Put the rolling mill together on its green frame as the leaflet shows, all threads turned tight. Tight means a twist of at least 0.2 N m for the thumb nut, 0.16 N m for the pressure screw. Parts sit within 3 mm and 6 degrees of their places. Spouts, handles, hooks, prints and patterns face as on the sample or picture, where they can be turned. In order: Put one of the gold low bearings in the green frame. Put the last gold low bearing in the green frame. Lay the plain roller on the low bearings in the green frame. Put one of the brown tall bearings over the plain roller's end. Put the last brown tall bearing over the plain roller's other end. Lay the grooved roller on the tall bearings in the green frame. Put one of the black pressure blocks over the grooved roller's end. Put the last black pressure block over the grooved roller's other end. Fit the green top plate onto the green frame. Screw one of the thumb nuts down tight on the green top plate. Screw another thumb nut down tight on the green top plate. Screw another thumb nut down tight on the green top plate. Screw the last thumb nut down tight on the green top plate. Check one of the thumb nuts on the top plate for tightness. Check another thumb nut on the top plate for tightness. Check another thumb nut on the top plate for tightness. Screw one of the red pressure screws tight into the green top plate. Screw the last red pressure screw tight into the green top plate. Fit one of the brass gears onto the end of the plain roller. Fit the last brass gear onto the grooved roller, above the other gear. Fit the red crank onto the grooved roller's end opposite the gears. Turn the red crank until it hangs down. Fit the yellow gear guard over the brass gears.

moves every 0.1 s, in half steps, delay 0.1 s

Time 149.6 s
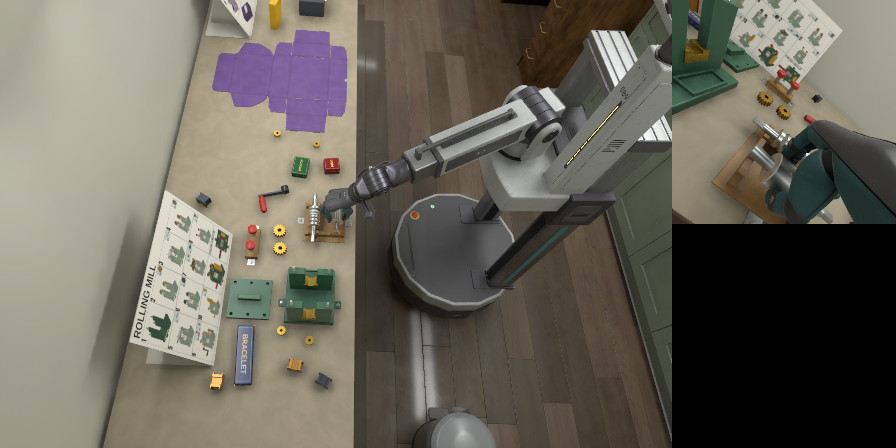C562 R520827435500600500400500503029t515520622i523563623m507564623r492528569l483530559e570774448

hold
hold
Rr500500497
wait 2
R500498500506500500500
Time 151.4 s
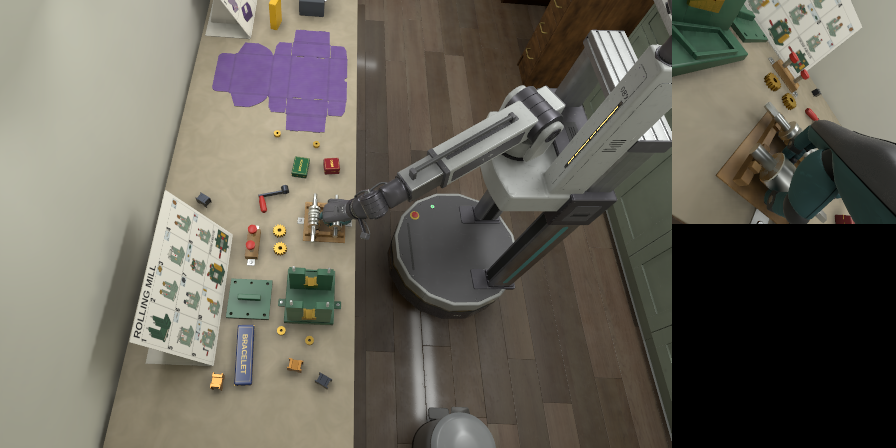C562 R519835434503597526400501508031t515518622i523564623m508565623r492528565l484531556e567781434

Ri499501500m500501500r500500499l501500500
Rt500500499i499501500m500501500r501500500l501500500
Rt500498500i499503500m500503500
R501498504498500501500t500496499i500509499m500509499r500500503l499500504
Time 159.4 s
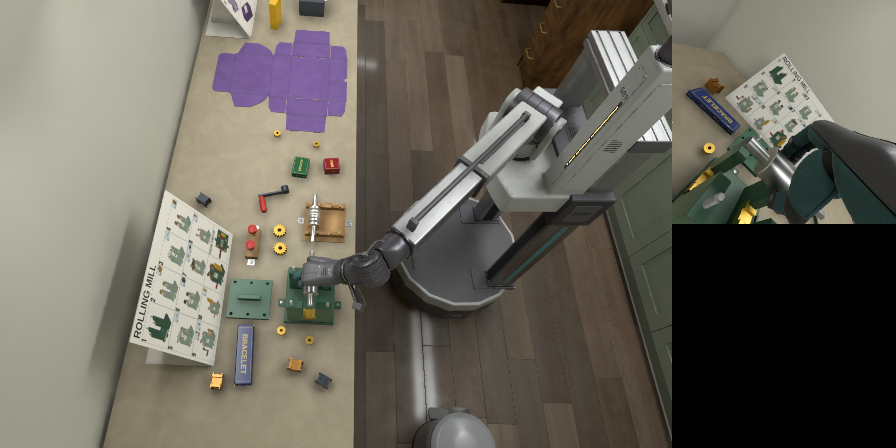C562 R499792364481596521402480502031t515521622i524566623m507567623r492528564l483531556e555750375

hold
hold
R501502504498502501500
R499510504
R499514504499504503500
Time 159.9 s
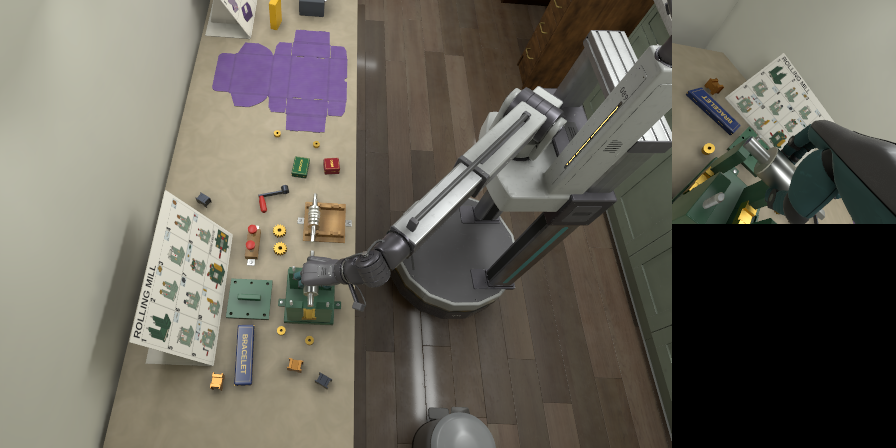C562 R500792365481596521402480502031t515521622i524566623m507567623r492528564l483531556e555750375

R499514503
R501514502
R501518502
R501532502
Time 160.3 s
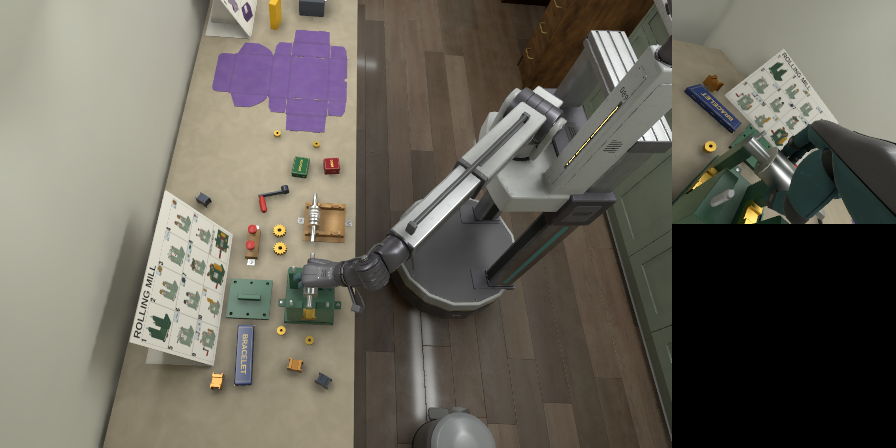C562 R499797365480596520402478504031t515521622i524566623m507567623r492528564l483531556e555755375

R501546502
R501552502t505541481m499481491
R501554502
R501550502
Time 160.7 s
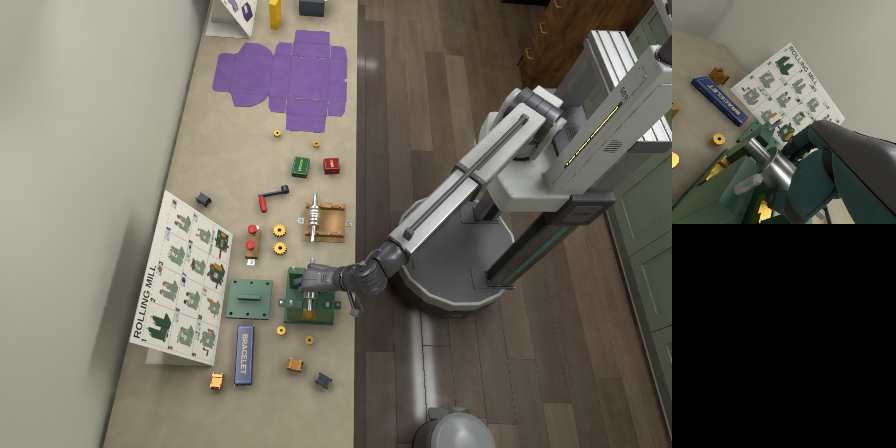C562 R499807365480596521402479504031t516521622i524566623m507567623r492528564l483531556e555763375

R501544502
R501534502
R501528502
R499520503
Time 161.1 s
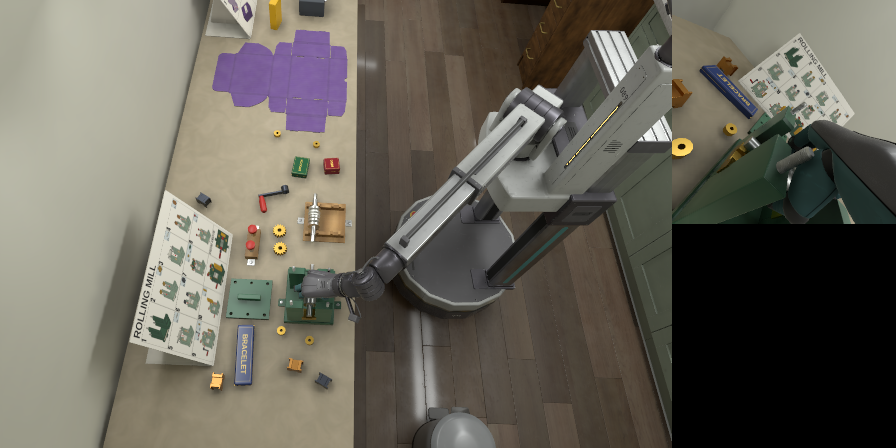C562 R499818365480596521402479504031t516521622i525566623m507567623r492528564l483531556e555773375

R501516502
R501510502
R501506502
hold
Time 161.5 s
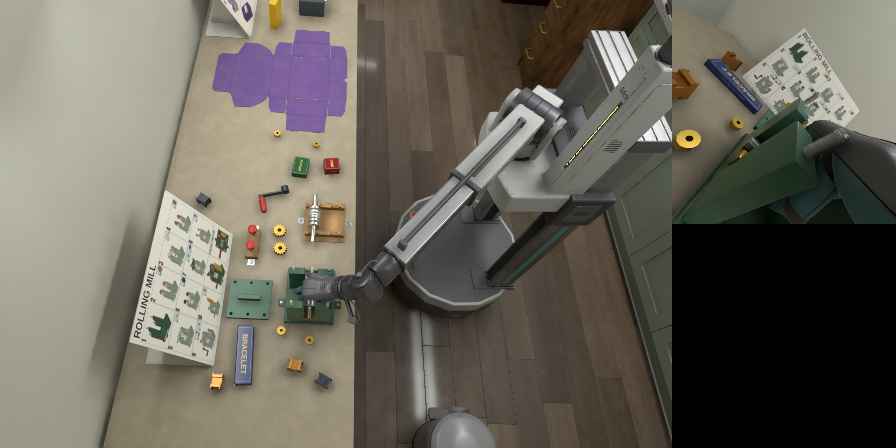C562 R499823365480596520402478504031t516521622i525566623m507567623r492528564l483531556e555777375

hold
hold
R501496502t502522494i498490498m499490497r500500499
Rt500499500i500499500m500499500r500500501
Ri500501500m500501500r499500500
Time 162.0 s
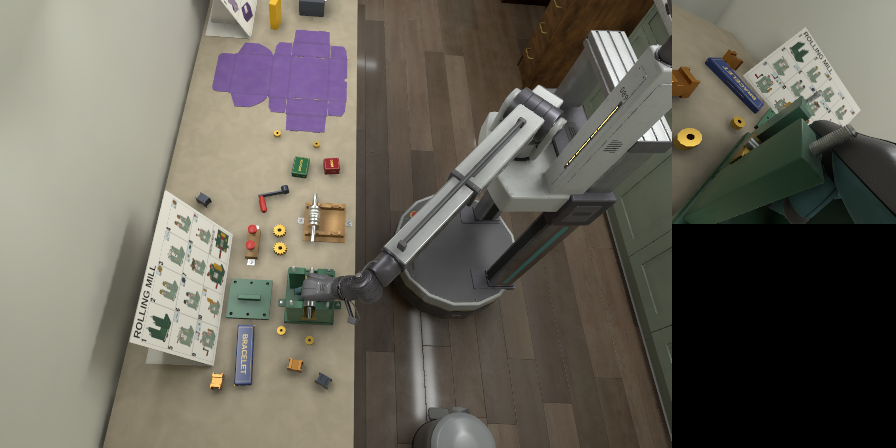C562 R499823365480596521402478504031t516521622i525567623m507567623r492528564l483531556e555778375

Rr500500499
Rt500501500i500501500m500501500r500500499
Rt500500499
R498498501t500497499i500504500m500505499r500500501l500500501
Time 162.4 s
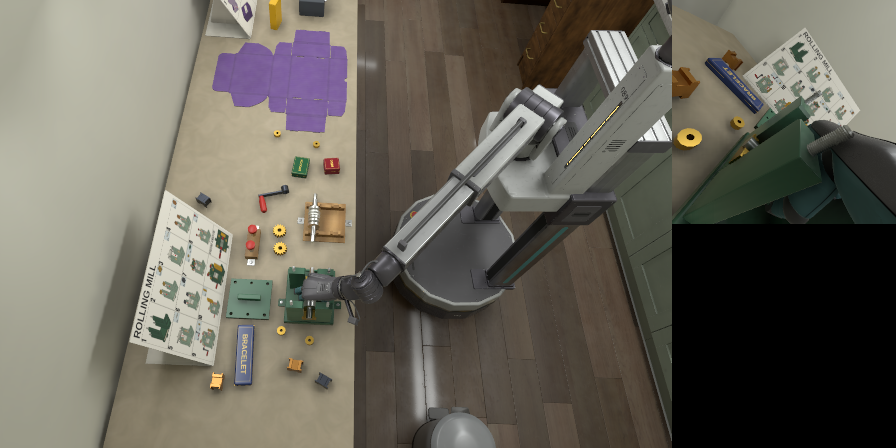C562 R499823365480596521402479504036t516518622i525569623m508570623r493528565l484530556e555777375

Rt499495499i499510500m499509499r499501506l499500505
R499492503t499493500i499512500m499511500l500499507
R501482502t499496500i499509500m499508500r499502509l500501509
R501462502l500501505
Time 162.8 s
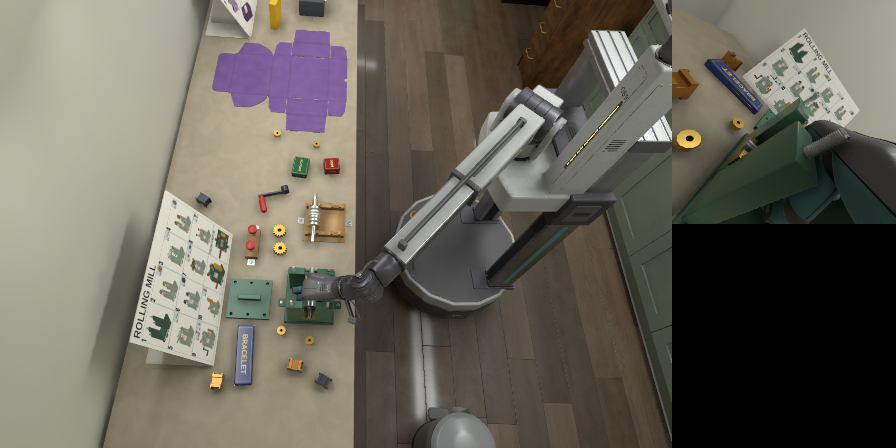C562 R499822365480596521402479504052t515512622i524580623m507580623r492529570l483530562e555777375

R501442502t500501500r500502505l500501503
R501422502r500501503l500501502
R501412502l499501505
R498410501
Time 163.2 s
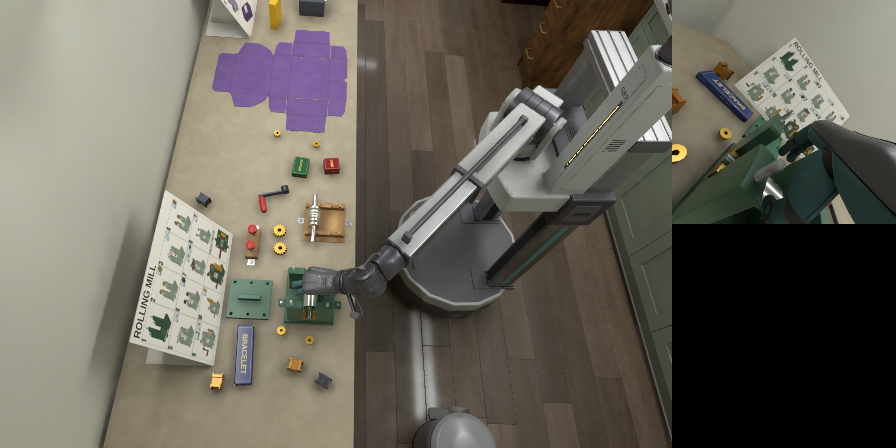C562 R500808365480596520402479504055t515513622i524582623m506582623r492531577l483531566e555767375

R499418503l500501503
R499438503
R499458503
R496478501
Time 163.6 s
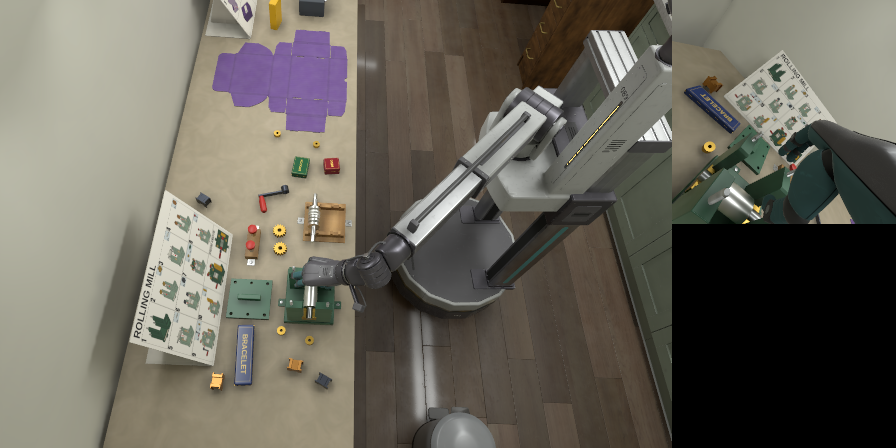C562 R500793365480596520402479504054t515513622i524582623m506582623r492531578l482532570e555752375

hold
hold
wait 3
R499502503
hold
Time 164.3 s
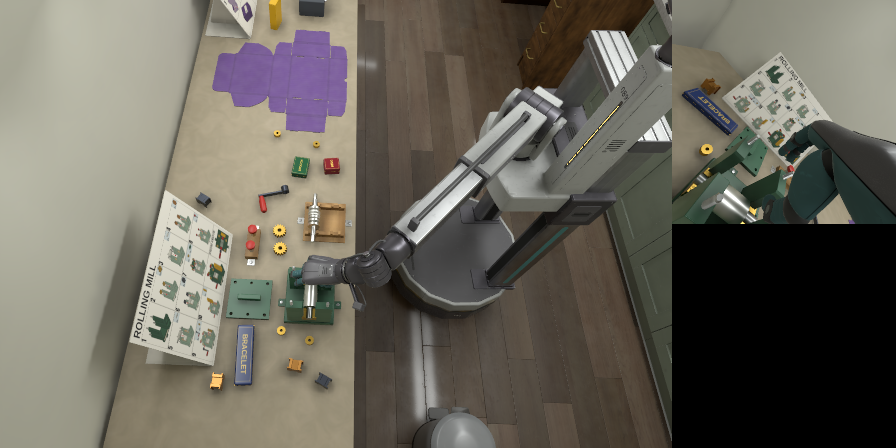C562 R500791365480596521402479504054t515513622i524582623m506582623r492531578l482532570e555750375

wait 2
Rt500499501i500502500
Rt500494501i500507499m500504501r499501506l500500502
Rt500487501i499514498m499511501r498510524l498505515
Rt500482500i498517497m498518501r495538541l494523531
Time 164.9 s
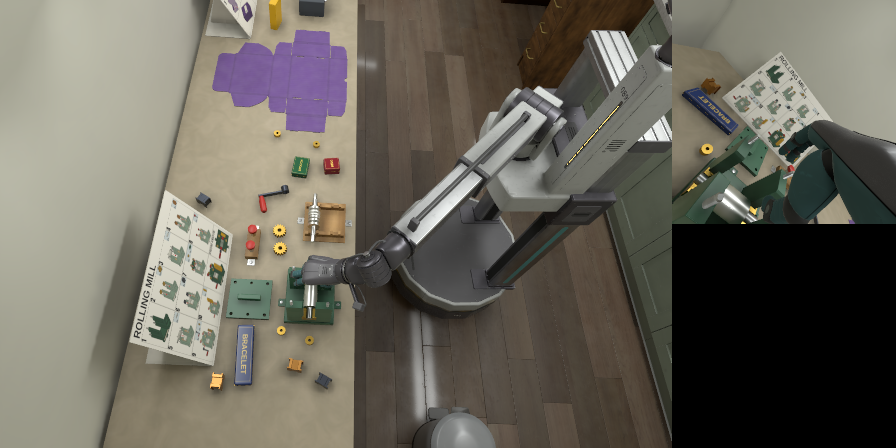C562 R500792365480596521402479504058t515511622i524585623m506583623r491531579l482532570e555750375

Rt500484499i498514496m498518499r496564534l491553530
Rt500490499r497561516l492560513
Rr501535501l493545497
Rr501515497l500518495
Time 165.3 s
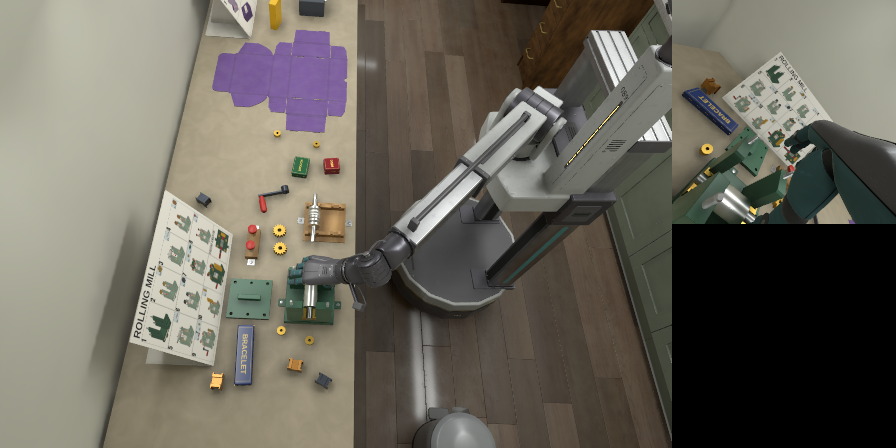C562 R500792365480596521402479504093t515492622i522603619m504603623r486590623l473580606e555750375

Rl501506497
R501490496497502497500t500503500i500497501m500495500r500500499l501499500
R504474486491502492500t500507500i500494502m500492500r500494499l500496502
R508464479487502487500t500510500i500491502m500489500r500491499l500493503
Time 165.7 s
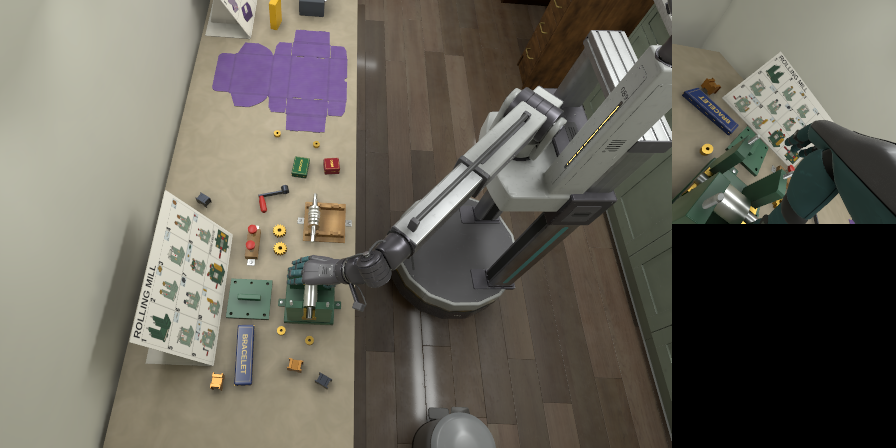C562 R500791364481596520402479505093t515491622i521603619m504604623r487604620l472599600e555750375

R510464472487500485500t500511500i500490503m500489501r500490499l500496502
R509472476490500489500t500511500i500491502m500489500r500490500l500495502
R504486488494500494500t500511500i500493501m500489500r500490500l500495502
Rt500509500i500492501m500489500r500489500l500494502
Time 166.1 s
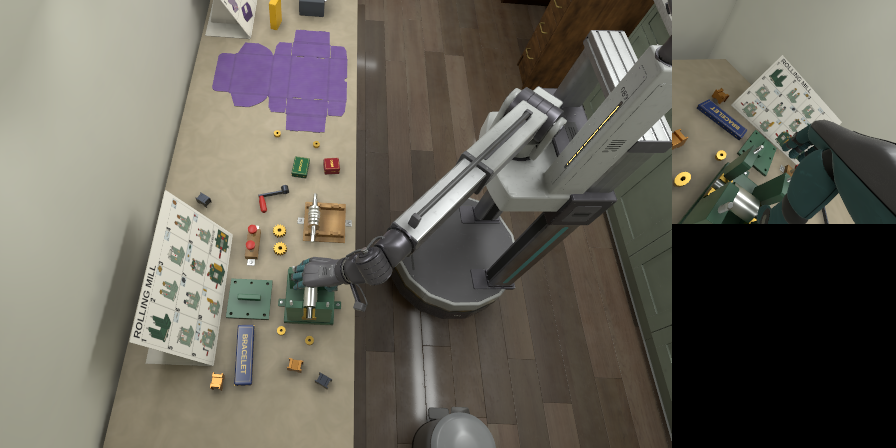C562 R502785359489599512401488507072t515504622i521591622m504590623r487592619l472593603e553741372

Rt500507500i500491500m500495500r500489500l500494502
Rt500506500i500494500m500495500r500495500l501494502
Rt500505500r500496500l501495502
Rt500504500i500496500l500497501 B504503500
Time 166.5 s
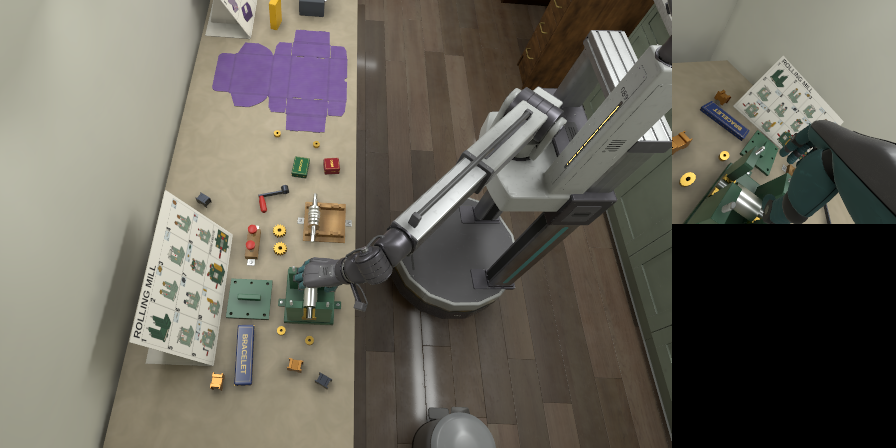C562 R503784358490599511401489507052t515514622i521581623m504580623r487579619l472585606e553740372

Rt500503499i500494500m500497499l500497501 B512508500
Rt500496500i500499500m500499500l500499500 B522514500
Rt500499500i500499500l500498500 B531519500
Rt500504499i500497500m500499500 B539524500
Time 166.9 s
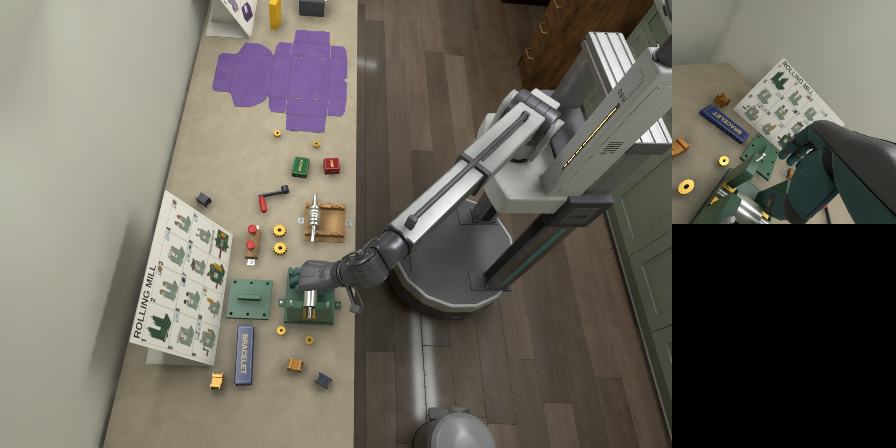C562 R498784355490599511401489507044t515517622i521577623m504576622r487578619l472581607e548740369

Rt501519496i499489499m500495499l500499500 B546529500
Rt500501500i500501500m499500500l500501500 B551532499
Rl500500501 B555534499
B557536499
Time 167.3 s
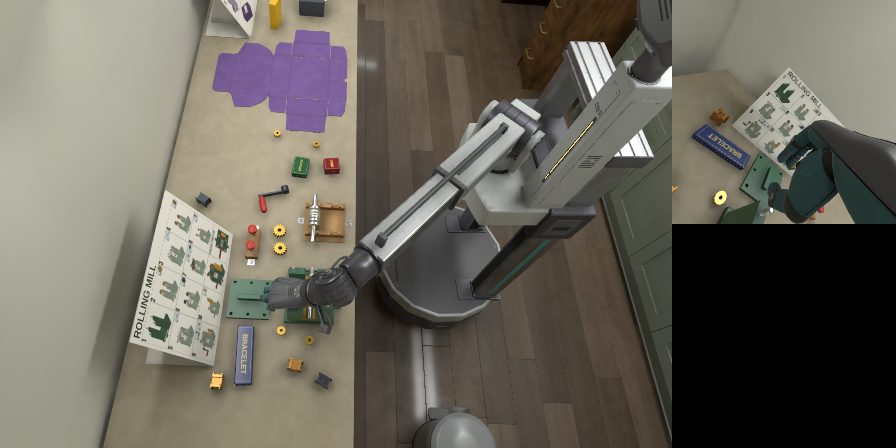C562 R479784343490599511401489507031t516527620i521571623m504574622r487578619l472580607e529740357

B558536500
B556535500
B553533500
B548530499
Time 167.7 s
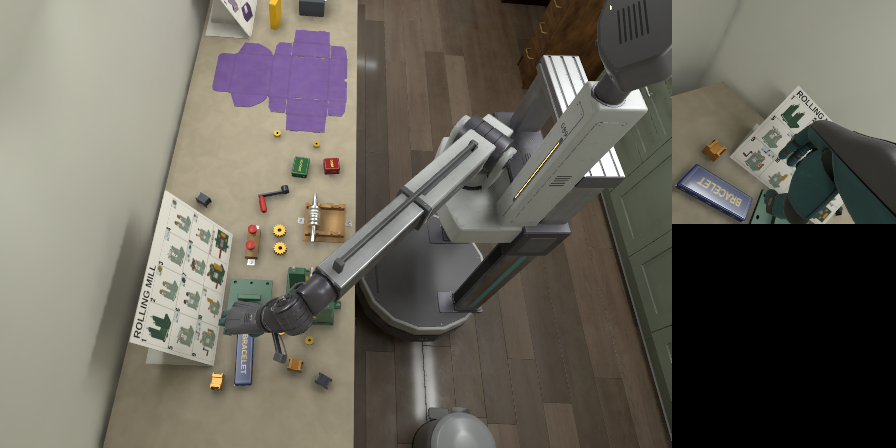C562 R455784327490599511401489507043t515519622i521577623m504576623r487578619l472579607e506740342

B542526499
B535522499
B526516500
B517510500
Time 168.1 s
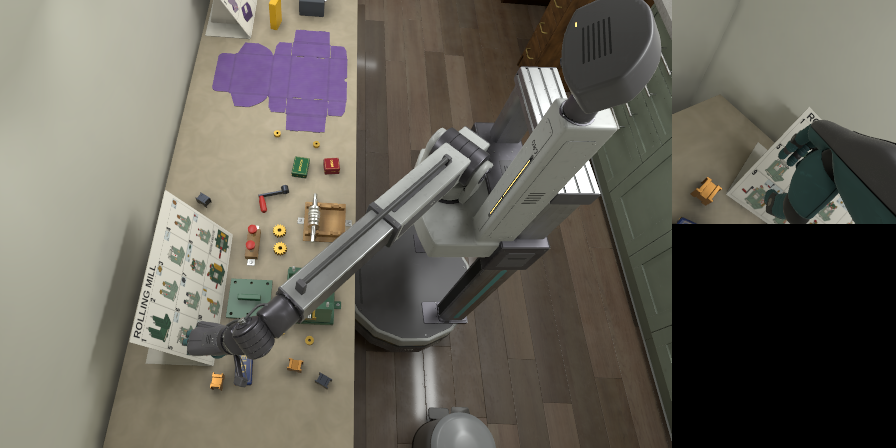C562 R436785316491599511401490507043t515519622i521577623m504576623r487578619l472579607e487740330

hold
hold
hold
hold
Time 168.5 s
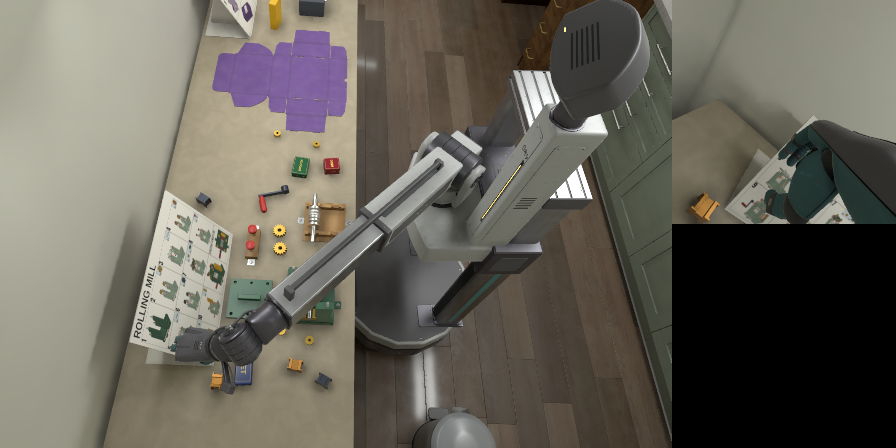C562 R432784314490599511401490507043t515519622i521577623m504576623r487578619l472579607e483740328

hold
hold
hold
R501514497499500498500
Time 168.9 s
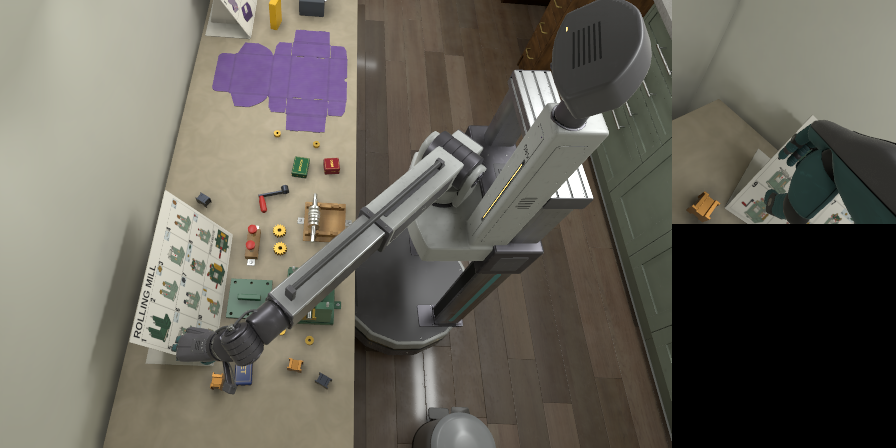C562 R433784314490599511401489507043t515519622i521577623m504576623r487578619l472579607e483740328

R502532493497500497500
R504558486494500496500
R506578481494500494500
R508592479494502494500
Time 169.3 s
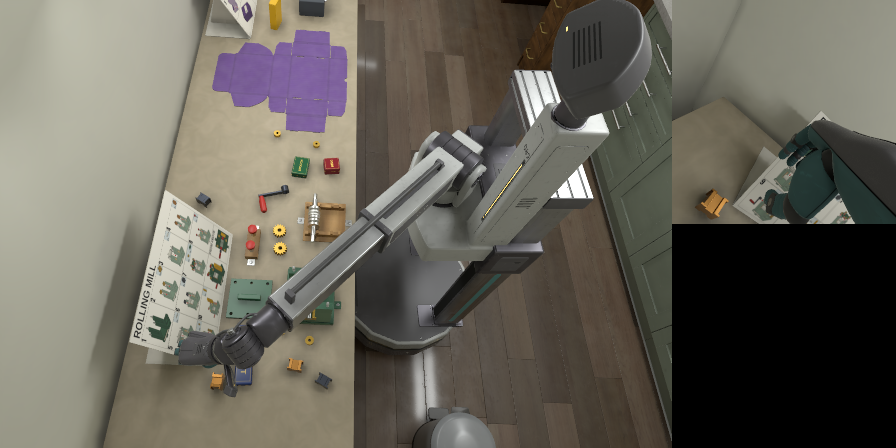C562 R433791312492599509401492508043t515519622i521577623m504576623r487578619l472579607e483745327

R508596479491502492500
R507596483491500492500
R505590490494500494500
R503568495494502494500
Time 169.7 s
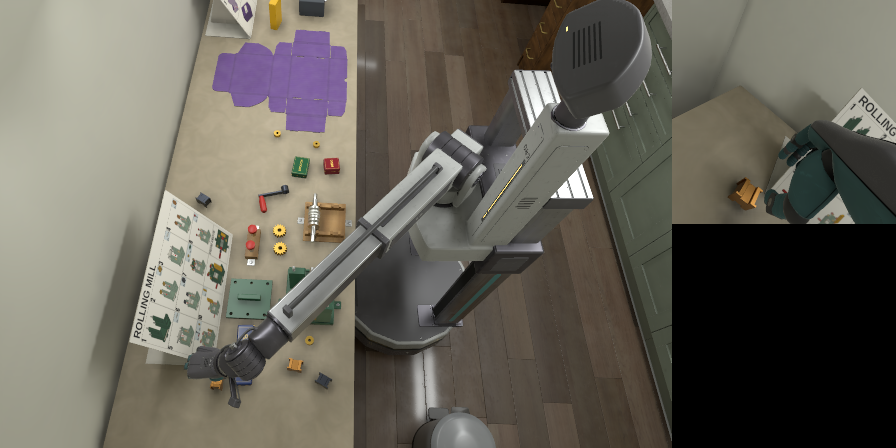C562 R435811307497600504400497509043t515519622i521577623m504576623r487578619l472579607e483762324

R499544498
R498520501497500499500
R499506503
R499500503
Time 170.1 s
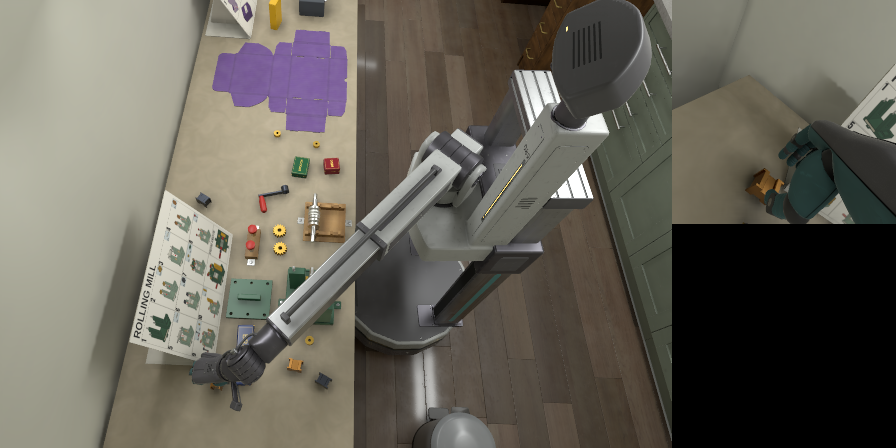C562 R436822306500600501400500509043t515519622i521577623m504576623r487578619l472579607e482770324

hold
hold
R499506503
R501514502
R501526502
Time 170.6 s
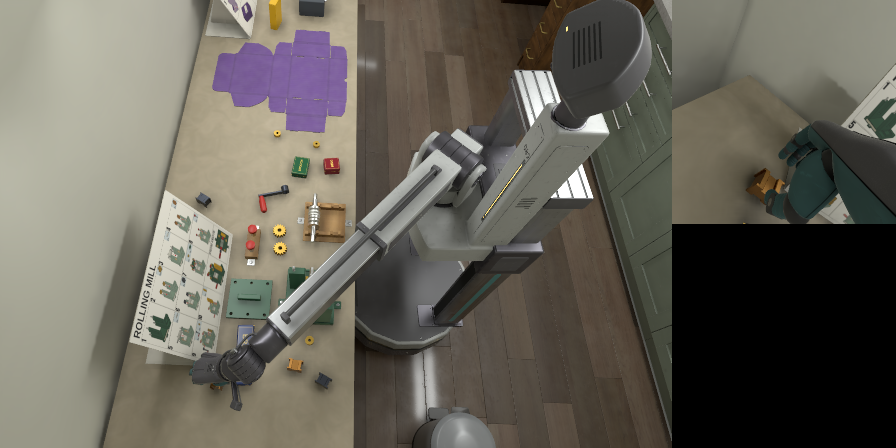C562 R436823306500600501400500509043t515519622i521577623m504576623r487578619l472579607e482771324

R500534500t500502500i500498500m500499500r500498500l500498500
R498534501t500501500r500495500l500496501
R499530503t500506499i500497500m501498500r500496500
R499522503t500501500i500499500r500499500
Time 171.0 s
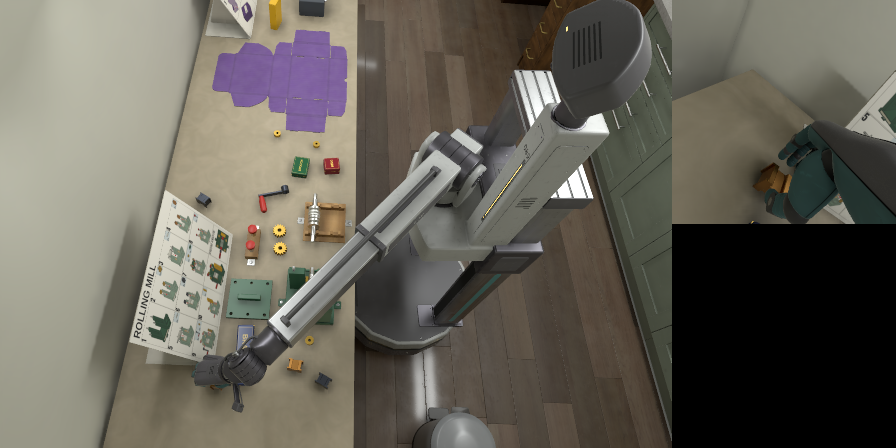C562 R436829305500600501400500509041t515520622i521576623m504576623r487576619l472577607e482777324

R499512503t500501500i500499500r500499500
Rt501509498i500494499m500497499
Rt500500501i500499500m500499500
Rt500501500i500499500r500498500l500497500
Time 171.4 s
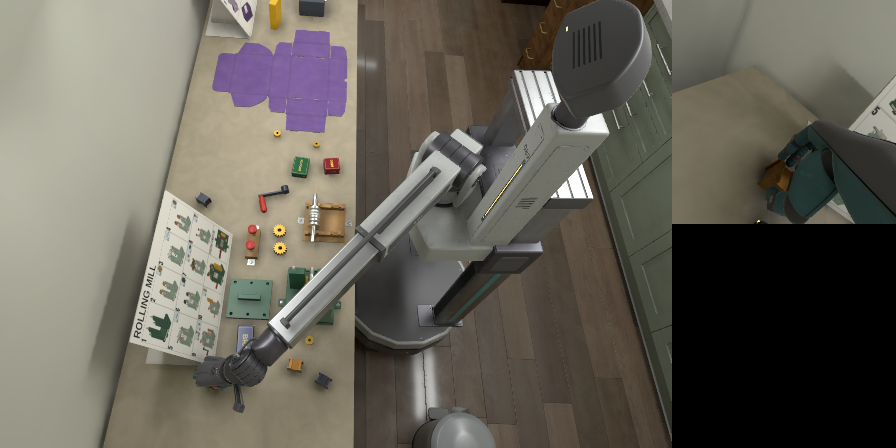C562 R436833306500600501400500509035t515524621i521573623m504574623r487573619l472575608e482780324

Rt500507499i500496500m500498500r500495500l500495500
Rt501517495i499491499m500495499l500495500
Rt499498500i500501500m499500500r500499500l500498500
Rt499494501i500502500m500498500r500498500l500496500
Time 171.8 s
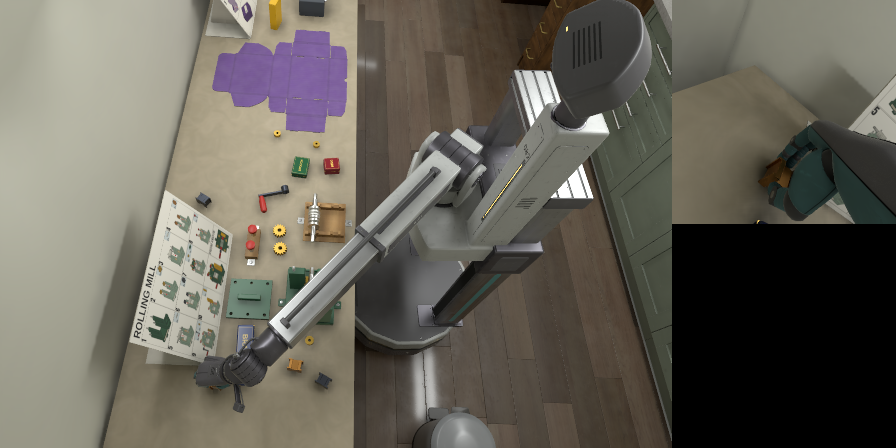C562 R436833306500600501400500509025t516530621i521569623m504571622r487569619l472571608e482779324

Rm500497501r500499500l500494500
Rt500497501i500502500r501500500
Rm500496500r500501500l501495500
Rt501503500i500500501m500499500r500499500l501502500
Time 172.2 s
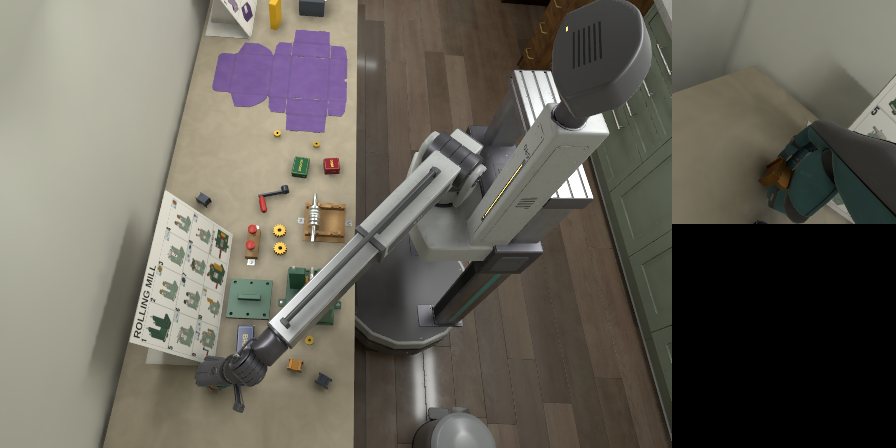C562 R436833306500600501400500509031t515524622i521571623m504568623r488568619l472565608e482779324

Rt501512497i500494500m500497499
Rt502520494i500490498m500495498r500497499
Rt502520493i500490497r500497499
Rt501519493i500489497m500491497
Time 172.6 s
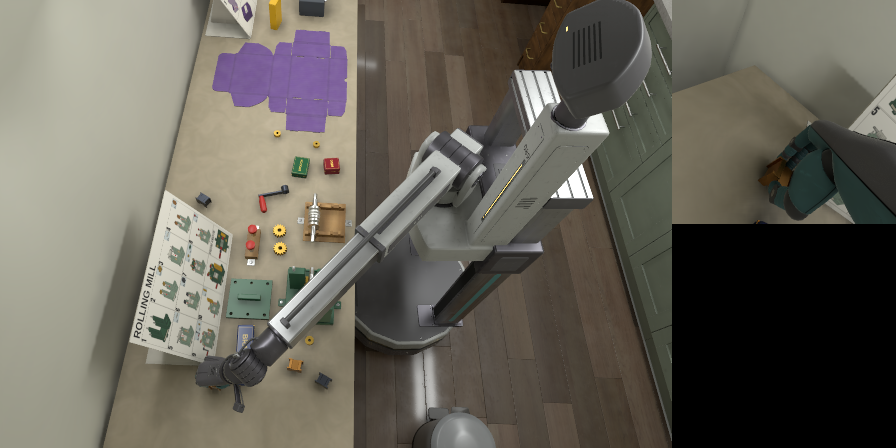C562 R436833306500600501400500509023t516530621i521568623m504567623r488567619l473567608e482779324

R499490503t501518494l500498500
R499482503
R499474503i499489498
R499472503l500499500
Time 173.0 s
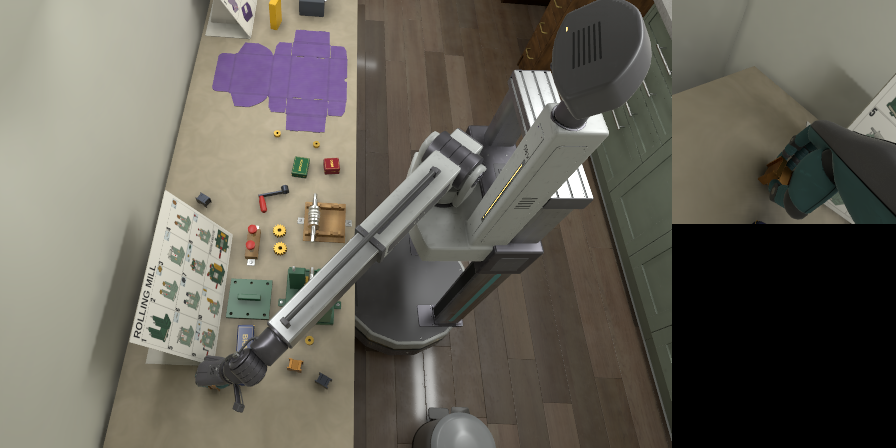C562 R436831306500600501400500509022t516530621i521568622m504567623r488566619l473566608e482778324

R498480501
hold
hold
hold
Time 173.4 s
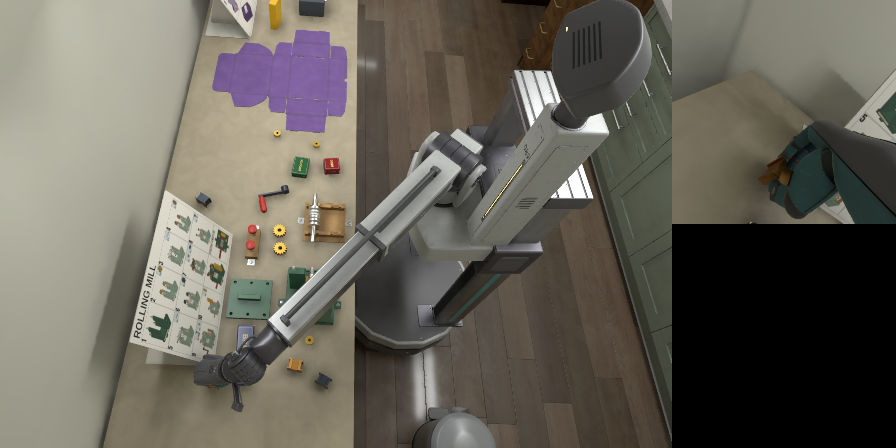C562 R436828306500600501400500509022t516530621i521568623m504567623r488566619l473565608e482775324

R501486504500492500500
R504474505500484500500
R510458505500476500500
R517448507500468500500
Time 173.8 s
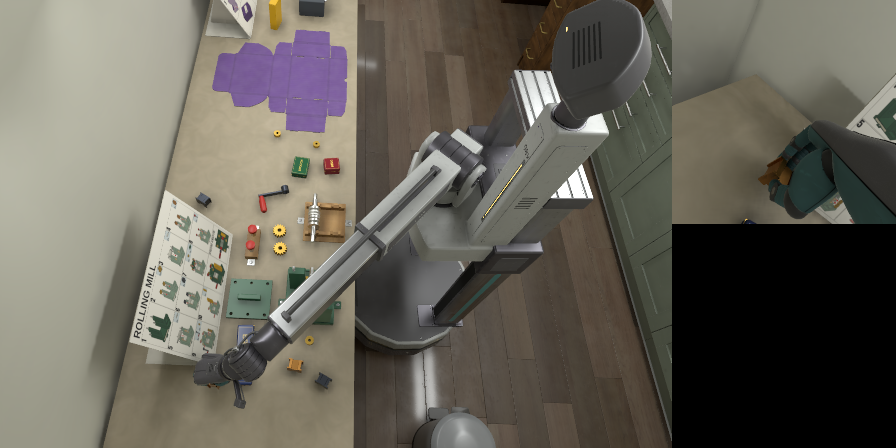C562 R437824306500600501400500501022t516530621i521568623m504567623r488566619l473565608e482773326

R527446510499462498500t500518493
R532448515499462498500
R537450515498462501500
R541454516498462501500
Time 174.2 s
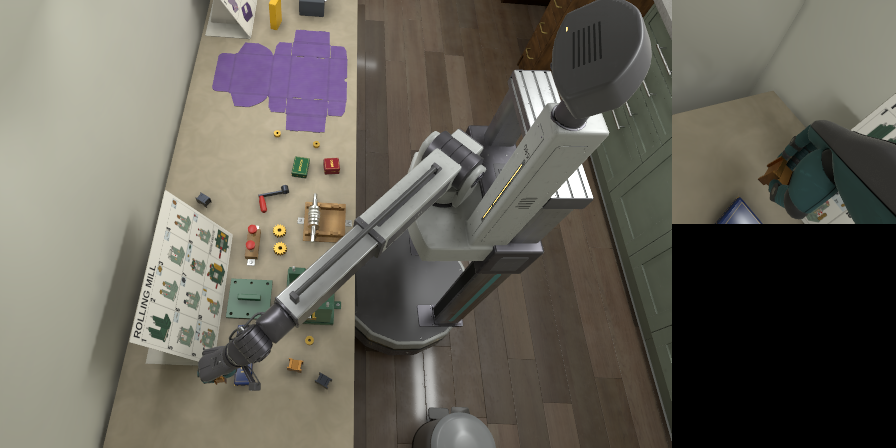C562 R443814308500600501403501475022t516530621i521568623m504567623r488566619l473565608e486764334

R545458515500460500500
R545460517500460500500
R545462517500462500500
R548464518499462498500
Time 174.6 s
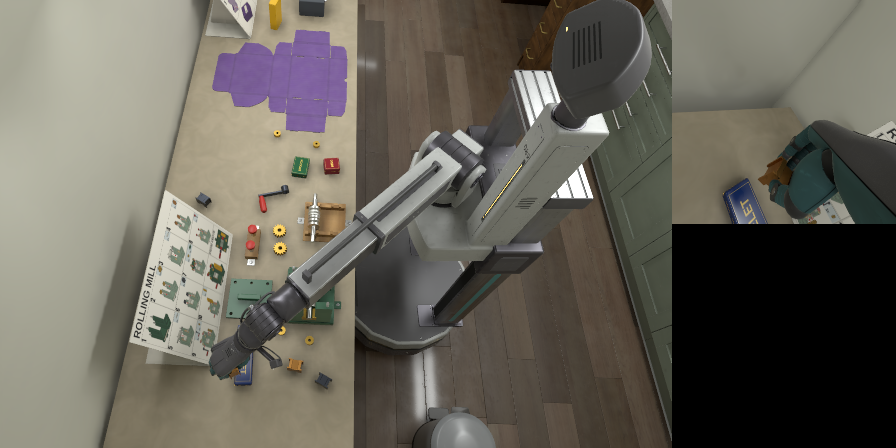C562 R453805311499600501415500448022t516530621i521568623m504567623r488566619l473565608e492756344

R548464518499462498500
R549464520500462500500
R549466520500460500500
R550466517499460498500
